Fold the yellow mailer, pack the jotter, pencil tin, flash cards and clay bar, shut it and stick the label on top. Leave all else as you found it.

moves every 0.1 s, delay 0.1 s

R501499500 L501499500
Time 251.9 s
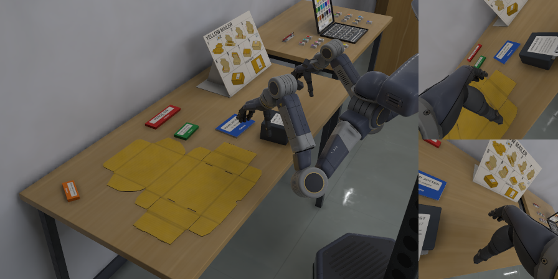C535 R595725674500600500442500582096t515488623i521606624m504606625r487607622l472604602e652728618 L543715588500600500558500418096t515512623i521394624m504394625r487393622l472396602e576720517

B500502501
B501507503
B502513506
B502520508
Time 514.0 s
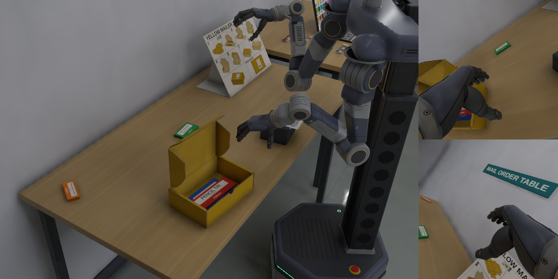C535 R537679714432571481432430481083t515498624i521596626m504596625r488597622l473593608e595726694 L541728587489599512590515459087t515504624i521402626m504402625r487402622l473404606e624733576

L472499537501504498500
L463507530501502498500
L459510526500501499500e460492484
L460510526500501499500
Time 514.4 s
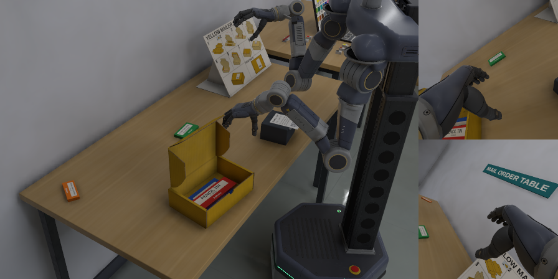C535 R537679714432571481432430481083t515498624i521596626m504596625r488597622l473593608e595726694 L528728604494599513588511454087t515504624i521402626m504402625r487402622l473404606e607732567

L462508527500500499500
L465507529499500499500
L466507529499499499500
L466507529499499499500
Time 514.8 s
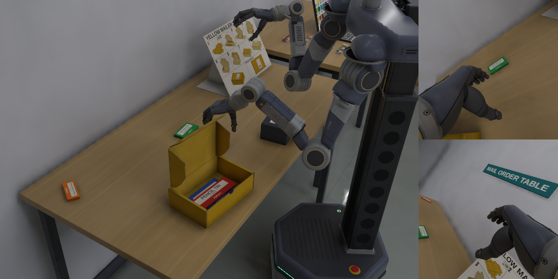C535 R537679714432571481432430481083t515498624i521596626m504596625r488597622l473593608e595726694 L511732616497599511588508453087t515504624i521402626m504402625r487402622l473404606e589726564

L465507529499499499500
L465507529499499499500
L466507529
L466507529499500499500
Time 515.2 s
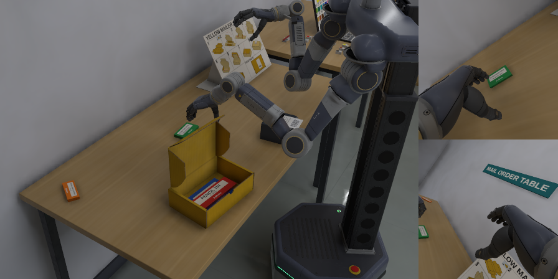C535 R537679714432571481432430481083t515498624i521596626m504596625r488597622l473593608e595726694 L495735630499600509589504454087t515504624i521402626m504402625r487402622l473404606e573718569

L465507528
L468506526500499499500
L481503515
L494500504
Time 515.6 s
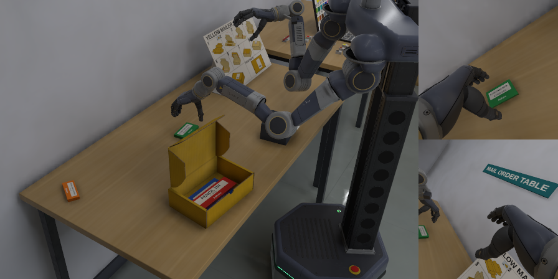C535 R537679714432571481432430481083t515498624i521596626m504596625r488597622l473593608e595727694 L480738642502600507589502454087t515504624i521402626m504402625r487402622l473404606e561706579

hold
hold
hold
hold
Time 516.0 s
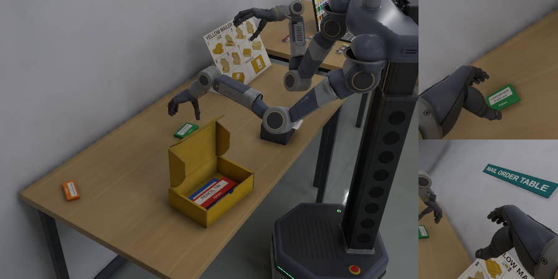C535 R537679714432571481432430481083t515498624i521596626m504596625r488597622l473593608e595726694 L478738644502600507589502455087t515504624i521402626m504402625r487402622l473404606e560705580

L501501498
hold
L501500498
hold
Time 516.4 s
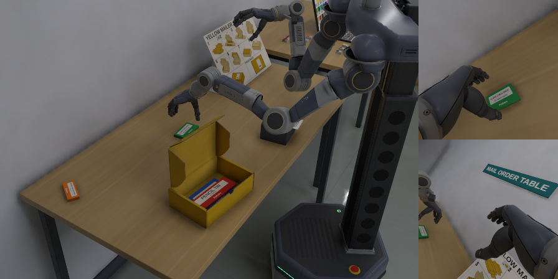C535 R537679714432571481432430481083t515498624i521596626m504596625r488597622l473593608e595726694 L478739643501600507589502455087t515504624i521402626m504402625r487402622l473404606e560705580

hold
hold
L501515500
L501530500
L501534500
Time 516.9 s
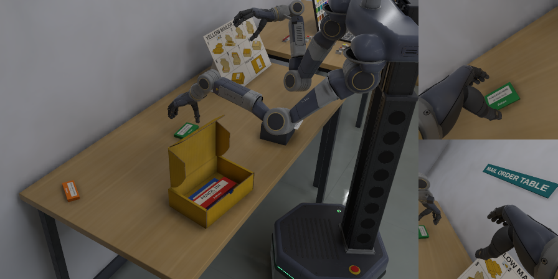C535 R537679714432571481432430481083t515498624i521596626m504596625r488597622l473593608e595726694 L478744643502600507589502455087t515504624i521402626m504402625r487402622l473404606e561706580

L501530500
L501524499
L501517499
L501508499
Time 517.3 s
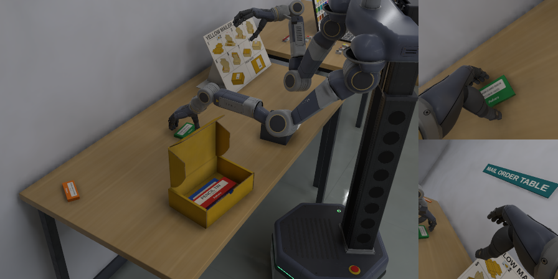C535 R537679714432571481432430481083t515498624i521596626m504596625r488597622l473593608e595726694 L478756644502600507589502455087t515504624i521402626m504402625r487402622l473404606e563709581

L501502499
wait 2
Lt500495500i500504500m500505500r500504500l500505502
hold
Lt500495500i500504500m500505500r500504500l500506502
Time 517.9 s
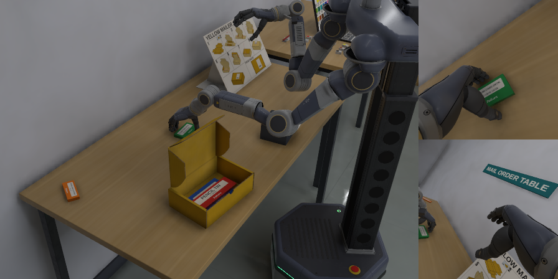C535 R537679714432571481432430481083t515498624i521596626m504596625r488597622l473593608e595726694 L478757644501600507589502455086t515504624i521404626m504403625r487403622l473405607e564709582

Lt500494500i500504499m500505500r500504500l499505501
Lt500494500m500505500r500504500l499503500
Lt500494500i500504500m500505500r500504500l499500499
Lt500494500i500507500m500505500r500505500l499498498
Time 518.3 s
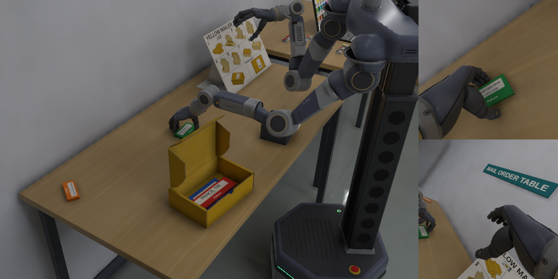C535 R537679714432571481432430481083t515498624i521596626m504596625r488597622l473593608e595726694 L478757644501600507589502455075t515499624i521410625m504409625r488408622l473416611e564709582

Lt500493500m500505500r500505500
Lt500493500i500506500m500505500r500505500
Lt500493500i500505500m500505500r500505500l500503499
Lt500493500i500506500m500505500r500505500l500506500
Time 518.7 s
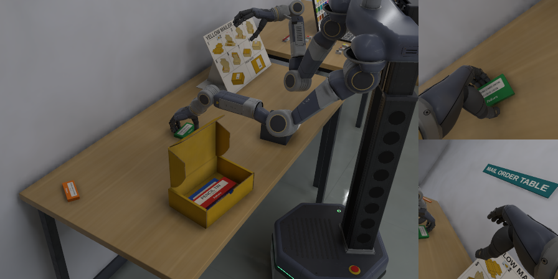C535 R537679714432571481432430481083t515498624i521596626m504596625r488597622l473593608e595726694 L478757644502600507589502455064t515495624i521417625m504414625r488414622l472415609e563709582

Lt500493500i500505500m500505500r500505500l500506500
Lt500494500i500505500m500505500r500505500l500506500
Lt500499500i500499500m500505500r500505500l500506500
Lm500504500r500505500l500506500
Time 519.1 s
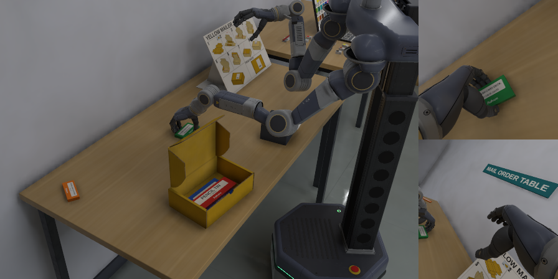C535 R537679714432571481432430481083t515498624i521596626m504596625r488597622l473593608e595726694 L478757644502600507589502455056t515491624i521421625m504419625r488420622l473422609e563709582

Lm500504500r500499500l500506500
Lt500491500i500504500m500501500r500501500l500498500
Lt501484500i500508500m500501500r500502499
Lt501479498i500510499m500503499
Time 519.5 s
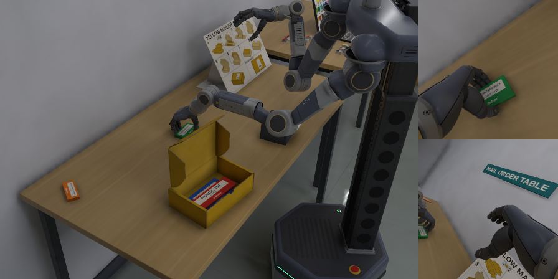C535 R537679714432571481432430481083t515498624i521596626m504596625r488597622l473593608e595726694 L478757644501600507589502455056t515492624i521421625m504422625r487421622l473428609e563709582

Lt501480498m500504499
Lt501480498i500510499m500506499l500501500
hold
hold
L501491499
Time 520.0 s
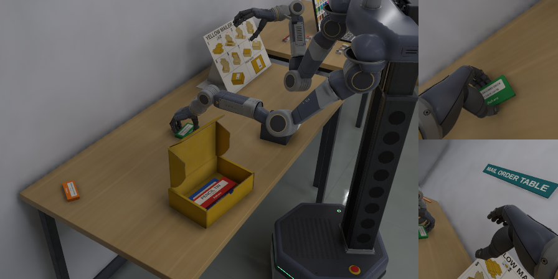C535 R537679714432571481432430481083t515498624i521596626m504596625r488597622l473593608e595726694 L478757644502600507589502455053t515490624i521422626m504422625r487422621l473425609e563709582

L501480499
L501466500e492492495
L503458499
L509457491501501502500
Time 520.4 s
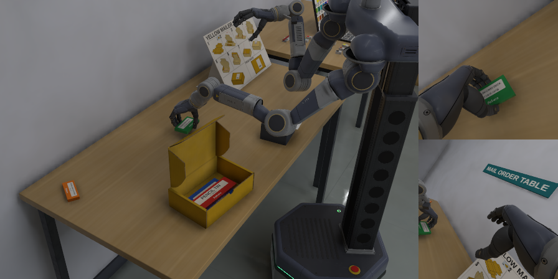C535 R537679714432571481432430481083t515498624i521596626m504596625r488597622l473593608e595726694 L478747644501600507589502455053t515490624i521422626m504422625r487422621l473425609e562708580

L517460483502501504500
L525464475504501506500
L530466471505501508500
L532467469505501508500
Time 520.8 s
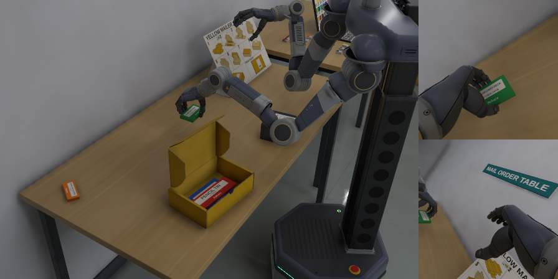C535 R537679714432571481432430481083t515498624i521596626m504596625r488597622l473593608e595726694 L486730636494599512588511454053t515490624i521422626m504422625r487422621l473425609e566712573

L533467469505502508500
L532467469505502508500t499480498
L532467469505501507500
L532468469505501507500
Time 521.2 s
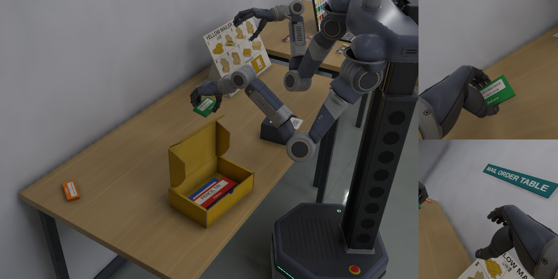C535 R537679714432571481432430481083t515498624i521596626m504596625r488597622l473593608e595726694 L501713621480596521584528454053t514490624i521422626m504422625r487422621l473425609e581722564

L532468468505502508500
L531468467504501507500
L530469466504501506500
L528470464503501506500
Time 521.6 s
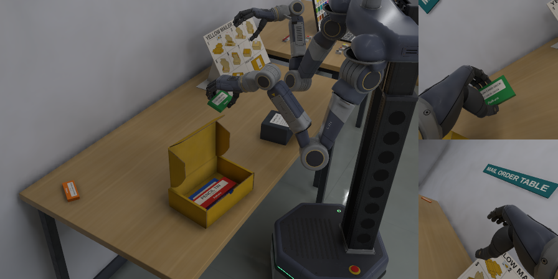C535 R537679714432571481432430481083t515498624i521596626m504596625r488597622l473593608e595726694 L513701609470592527580539455053t514490624i521422626m504422625r487422621l473425609e588725561

L526471462502500505500
L526472461502500505500e503497484
L525473460502500505500
L523480457501499503500
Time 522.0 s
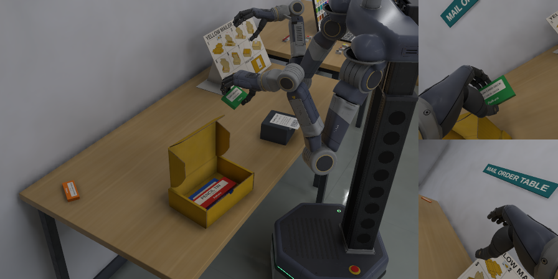C535 R537679714432571481432430481083t515498624i521596626m504596625r488597622l473593608e595726694 L525688593462588530577548457053t514490624i521422626m504422625r487422621l473425609e592726556

L520489455500499502500
L517499452499499500500t502480498i499511498
L514507450498499499500
L510512451497499498500
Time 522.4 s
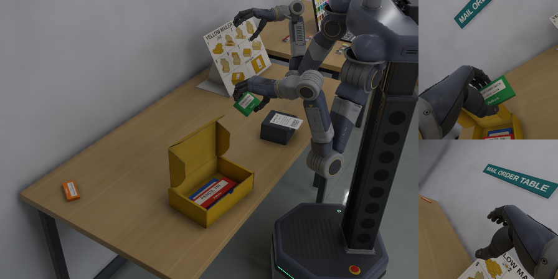C535 R537679714432571481432430481083t515498624i521596626m504596625r488597622l473593608e595726694 L533685573460587528576549458053t515490624i521422626m504422625r487422621l473425609e595725550

L506516454496500496500
L499524462494503493500
L491532468493505490500
L488536471493505489500
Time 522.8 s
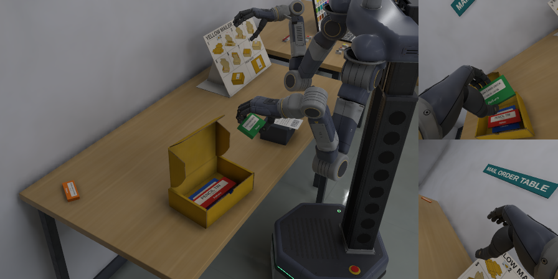C535 R537679713432571481432430481083t515498624i521596626m504596625r488597622l473593608e595726694 L534694554467592523579540453053t515490624i521422625m504422625r487422621l473425609e599725547

L488536472493505489500
L488536472493505489500
L488536471493505489500
L488536471493505490500
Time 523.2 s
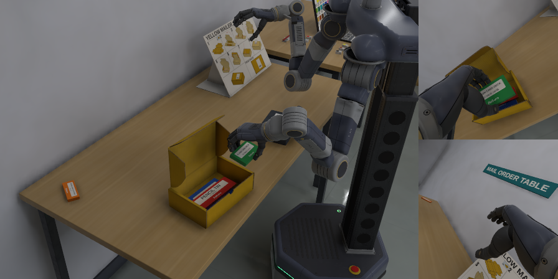C535 R537679713432571481432430481083t515498624i521596626m504596625r488597622l473593608e595726694 L529713539488598515579518442053t515490624i521422625m504422625r487422621l473425609e597722542

L487535474493505490500
L484530482494504492500t500480497r500502500
L480524494496503494500e491492492
L475515510
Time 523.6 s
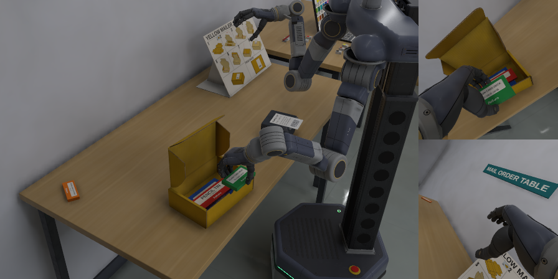C535 R537679713432571481432430481083t515498624i521596626m504596625r488597622l473593608e595726694 L523726531501600508577504436053t515489624i521422625m504422625r487422621l473425609e595720539

L470508523499500499500
L469506529499500500500
L471507528
L479517519
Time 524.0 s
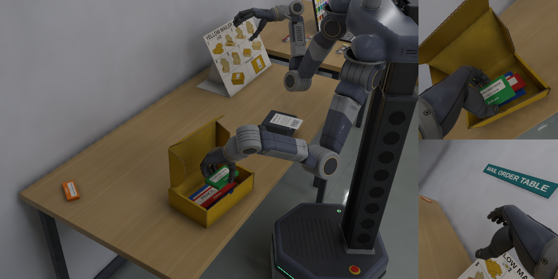C535 R537679713432571481432430481083t515498624i521596626m504596625r488597622l473593608e595727694 L509731540504600507576501436053t515489624i521422625m504422625r487422621l473425609e589717539

L489527511
L496534505
L500536501
L501529500
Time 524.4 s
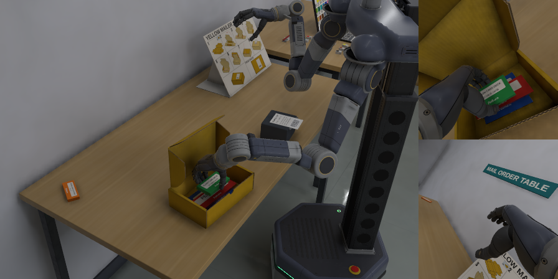C535 R537679713432571481432430481083t515498624i521596626m504596625r488597622l473593608e595727694 L504744544504600507577501436053t515489624i521422625m504422625r487422621l473425609e588719543

L501518500
L501508500
hold
hold
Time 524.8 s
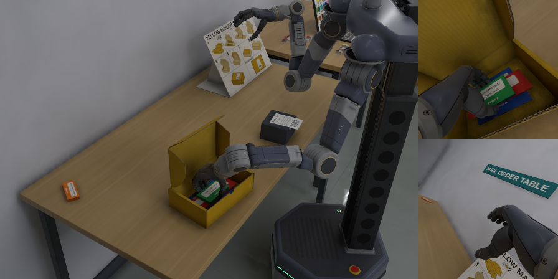C535 R537679714432571481432430481083t515498624i521596626m504596625r488597622l473593608e595726694 L504751544503600507577502436053t515489624i521422625m504422625r487422622l473425609e590721545

hold
Lt499485499i500508499m501504499r501501500
Lt500495500i500503500m500501500r500501500
Lt500501500i500499500m500499500r500499500l500499500
Lt500502500i500498500m500498500r500498500l500497500
Lt500503500i500497500m500497500r500496500l500496500
Lt500504500i500496500m500496500r500495500l500495500
Lt500505500i500493500m500493500r500492500l501489500
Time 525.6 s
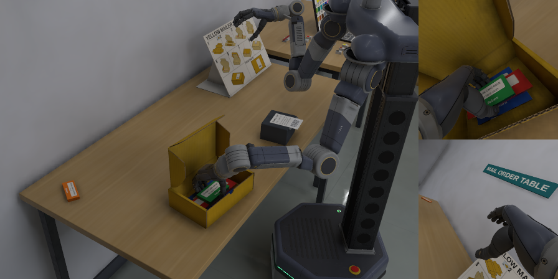C535 R537679713432571481432430481083t515498624i521596626m504596625r488597622l473593608e595727694 L504751544503600506577502436059t515493624i521419625m504419625r487419622l473422609e590721545

Lt500502500m500494500l500488500
hold
Lt500499500
Lt500499500
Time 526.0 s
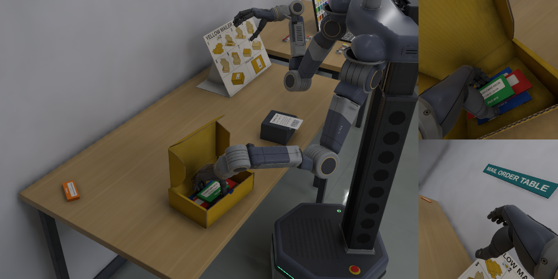C535 R537679714432571481432430481083t515498624i521596626m504596625r488597622l473593608e595727694 L504751544503600507577502436068t515496624i521412625m504412625r487412622l472409609e590721545

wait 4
L502499501
L502499502
L501499501
hold
hold
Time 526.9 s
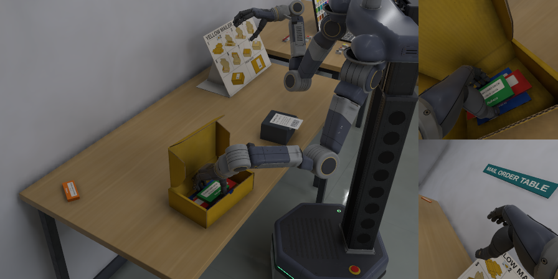C535 R537679714432571481432430481083t515498624i521596626m504596625r488597622l473593608e595727694 L505751544503600507577502436067t515495624i521412625m504412625r487412622l472409609e590721545

L501488500
L501476500
L501467500
L503463499
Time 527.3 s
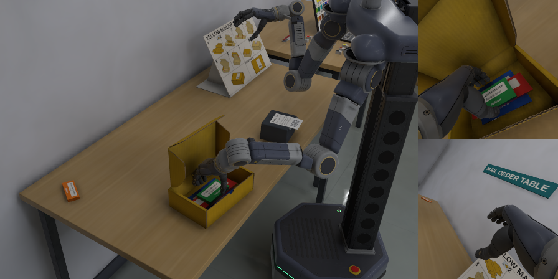C535 R537679713432571481432430481083t515498624i521596626m504596625r488597622l473593608e595726694 L505744544503600506577502436067t515495624i521412625m504412625r487412622l472409609e589720544

L510465493
L518472485e503495488
L526482478
L532490473
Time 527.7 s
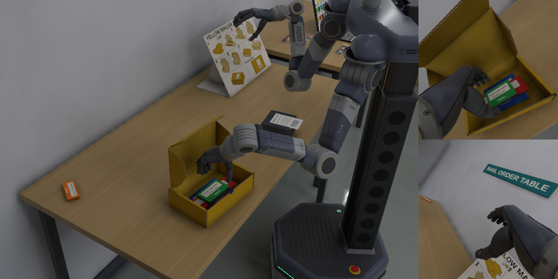C535 R537679714432571481432430481083t515498624i521596626m504596625r488597622l473593608e595727694 L510730540503600506577502436067t515495624i521412625m504412625r487412622l472409609e588718540

L535493471
L532493473
L520496484
hold
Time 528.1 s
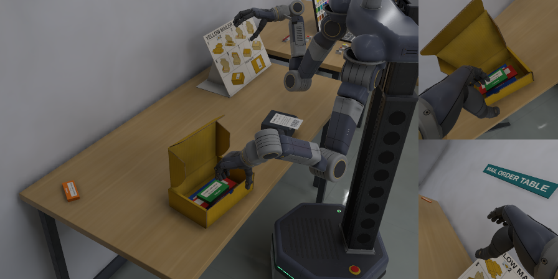C535 R537679713432571481432430481083t515498624i521596626m504596625r488597622l473593608e595727694 L524727528503600507577502436067t515495624i521412625m504412625r487412622l472409609e594719537

hold
hold
R498496501500499499500 L504484506503497506500
R495493501 L507468512507493513500
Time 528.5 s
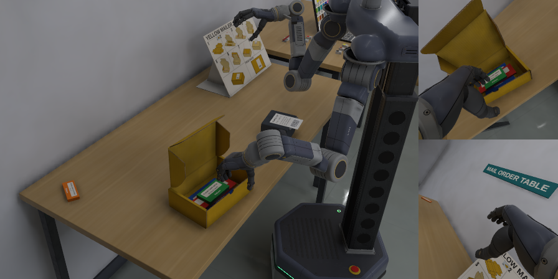C535 R537679713433571481431430481083t515498624i521596626m504596625r488597622l473593608e595727694 L524727528502600507577503436067t515495624i521412625m504412625r487412622l472409609e595719537

R494492502501499499500 L509463515509492515500
R494492501501498498500 L508463515509493514500
R494493501500498498500 L507463514509493514500
R493493501500498498500 L507464514509492514500
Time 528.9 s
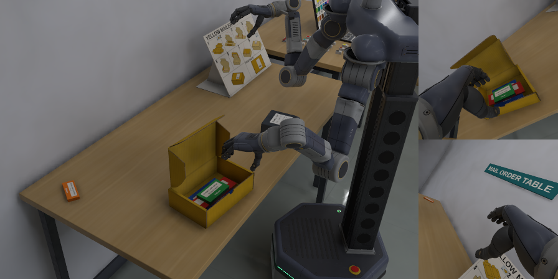C535 R533675714435573479430432478083t515498624i521596626m504596625r488597622l473593608e589722699 L527708536475595520580532449067t515495624i521412625m504412625r487412622l472409609e598723543

R493493500501498498500 L508465514508492514500
R493493499501498498500 L508465515507492515500
R493494498500498498500 L508465515506492516500
R493494498500498498500e496494508 L508465515506493516500
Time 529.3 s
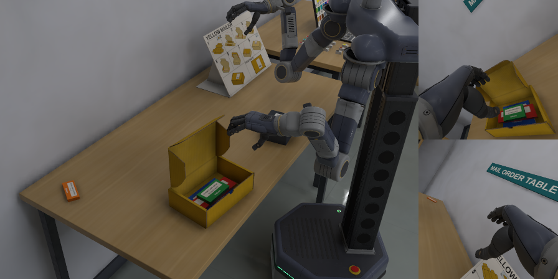C535 R530673713438576478428435475083t515498624i521596626m504596625r488597622l473593608e585720701 L528694542454586524577552462067t515495624i521412625m504412625r487412622l472409609e600726547

R493494498501498498500e498494510 L507466515506493515500
R493495498500498498500e497494509 L507468514506493514500
R496497498 L505480509504495509500
hold
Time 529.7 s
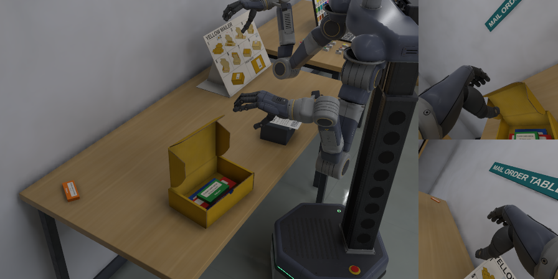C535 R527671712442578476427437473083t515498624i521596626m504596625r488597622l473593608e583717705 L530679548434571524567570475068t515495624i521412625m504412625r487412622l472409609e603728553

R501499499501500500500
hold
R501499500500500500500
hold
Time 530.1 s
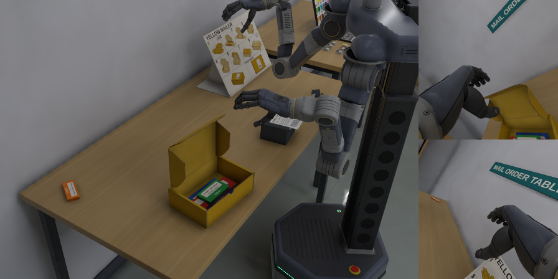C535 R526671712442578477427438473083t515498624i521596626m504596625r488597622l473593608e583717705 L530679548434571524566571476068t515495624i521412625m504412625r487412622l472409609e603729554

B501501500
B505505500
B511511500
B518518500
B523523499
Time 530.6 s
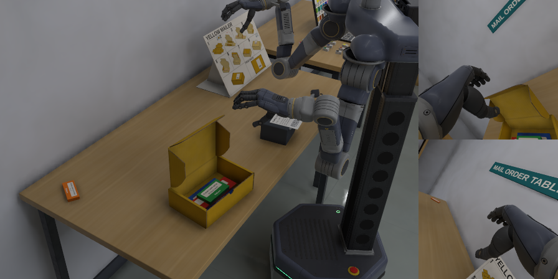C535 R525671711442578477427437473083t515498624i521596626m504596625r488597622l473593608e581717703 L529679547433571524566571475068t515495624i521412625m504412625r487412622l472409609e601729552

B528528499
B532533499
B536537500
B540540500
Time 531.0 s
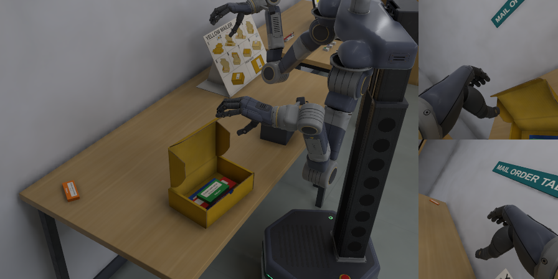C535 R512671699442578477427437473083t515498624i521596626m504596625r488597622l473593608e568717692 L515679535434571524566571475068t515495624i521412625m504412625r487412622l472409609e588729540

B543543499
B546546499
B547548499
B548548499
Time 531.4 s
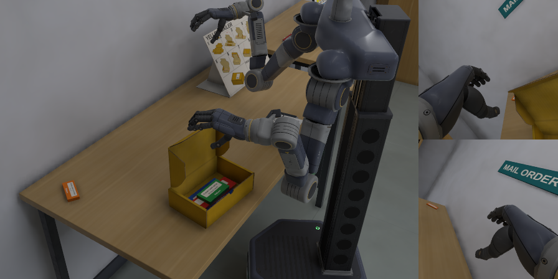C535 R492671681442578477427438473083t515498624i521596626m504596625r488597622l473593608e549717673 L495679517434571525566571475068t515495624i521412625m504412625r487412622l472409609e568729522

B548548499
B548548499
B547547499
B545545499
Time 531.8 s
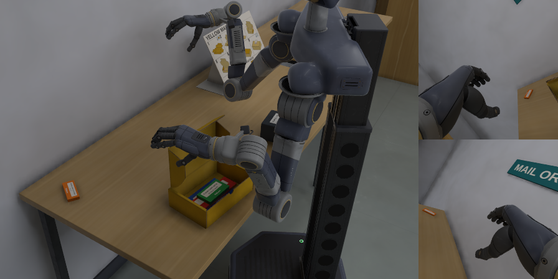C535 R470671660442578477427438473083t515498624i521596626m504596625r488597622l473593608e526717653 L472679496434571525566571475068t515495624i521412625m504412625r487412622l472409609e545729501

B542543500
B539540500
B535536499
B531531499
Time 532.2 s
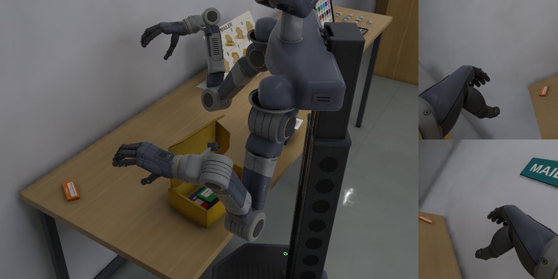C535 R449671642442578477427438473083t515498624i521596626m504596625r488597622l473593608e506717635 L452679478434571525566571475068t515495624i521412625m504412625r487412622l472409609e525729483

B526526499
B521521500
R503500502 B515515500
B510510500
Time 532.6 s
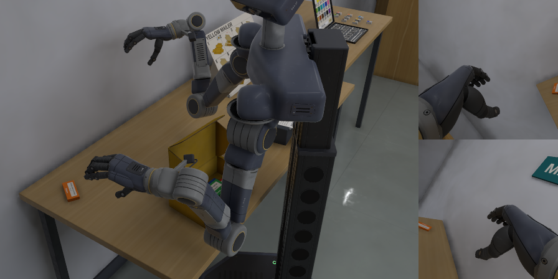C535 R437671630442578478426438473083t515498624i521596626m504596625r488597622l473593608e494717623 L439679466434571525566571475068t515495624i521412625m504412625r487412622l472409609e513729472

hold
hold
hold
hold
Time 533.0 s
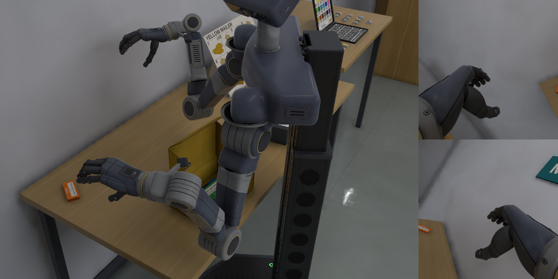C535 R435671628442578478427438473083t515498624i521596626m504596625r488597622l473593608e491717621 L437679464434571525566571475068t515495624i521412625m504412625r487412622l472409609e510729469

hold
hold
hold
hold
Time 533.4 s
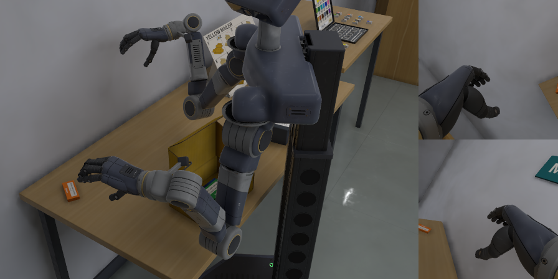C535 R435671628442578477427438473083t515498624i521596626m504596625r488597622l473593608e491717621 L437679464434571525566571475068t515495624i521412625m504412625r487412622l472409609e510729469

hold
R492512486501499497500t500505500i500497500m500495500r500496500l499500500
R481525472502498494500
R478529466502498493500i500497499r500496500
